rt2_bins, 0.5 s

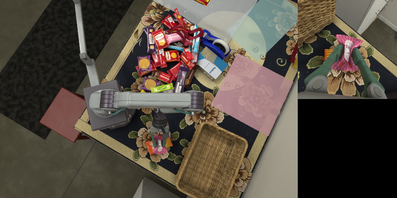R 185 -246 85, -19 -78 -59, -97 23 1, 27. Camera 159 -140 1007, 4 14 -99, 96 -27 0

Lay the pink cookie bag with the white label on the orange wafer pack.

0 126 124 123 128 127 125 187
